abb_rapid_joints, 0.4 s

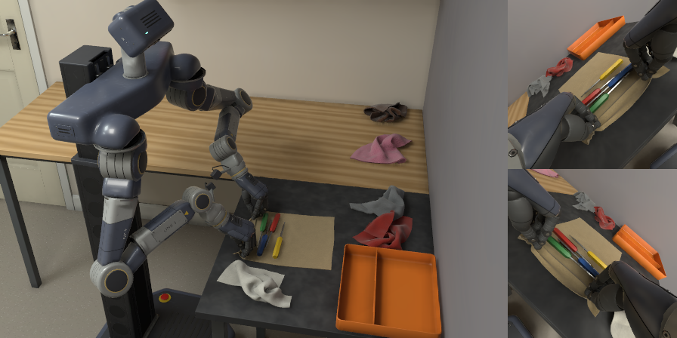R joints 83 26 -130 125 0 -74 40, 337 -48 16, 0 9 -100, 95 30 3, 0, tips 13 48 122, 21 51 126, 3 51 125, -12 48 122, -27 49 110. L joints 70 57 -134 131 1 -69 79, 324 112 16, 2 -9 -100, -99 15 -3, 0, tips 12 -50 122, 21 -48 125, 2 -51 125, -12 -47 122, -28 -49 109. Torso joints 535. Base. Camera 761 -1295 1129, -25 81 -54, 96 29 -1
T_ROB_R: MoveAbsJ [83.1,25.9,-130.3,125.5,-0.4,-73.7,40.4], vmax, fine, tool0;
T_ROB_R: g_MoveTo 0.0;
T_ROB_R: Set_thumb [13.5,48.4,122.4];
T_ROB_R: Set_index [21.2,50.7,125.7];
T_ROB_R: Set_middle [3.4,50.6,125.1];
T_ROB_R: Set_ring [-12.5,47.5,122.0];
T_ROB_R: Set_little [-27.2,49.4,109.6];
T_ROB_L: MoveAbsJ [69.7,57.2,-133.8,131.5,1.0,-69.4,78.7], vmax, fine, tool0;
T_ROB_L: g_MoveTo 0.0;
T_ROB_L: Set_thumb [12.3,-50.0,122.3];
T_ROB_L: Set_index [21.3,-48.1,124.9];
T_ROB_L: Set_middle [1.7,-51.5,125.3];
T_ROB_L: Set_ring [-12.5,-47.4,121.8];
T_ROB_L: Set_little [-27.9,-48.9,109.2];
Set_torso [535.1];
Set_base [0.0,0.0,0.0];

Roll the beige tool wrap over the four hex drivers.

T_ROB_R: MoveAbsJ [82.9,25.7,-129.6,124.9,0.0,-73.5,39.9], vmax, fine, tool0;
T_ROB_R: Set_thumb [20.8,82.7,100.1];
T_ROB_R: Set_index [18.9,27.8,114.0];
T_ROB_R: Set_middle [4.9,39.6,119.2];
T_ROB_R: Set_ring [-12.5,47.4,122.0];
T_ROB_R: Set_little [-27.1,49.8,109.6];
T_ROB_L: MoveAbsJ [69.7,57.3,-133.5,130.8,1.3,-68.9,78.6], vmax, fine, tool0;
T_ROB_L: Set_thumb [20.3,-83.4,100.9];
T_ROB_L: Set_index [18.3,-28.3,114.0];
T_ROB_L: Set_middle [4.7,-40.3,119.6];
T_ROB_L: Set_ring [-12.5,-47.6,121.8];
T_ROB_L: Set_little [-27.8,-49.7,109.1];
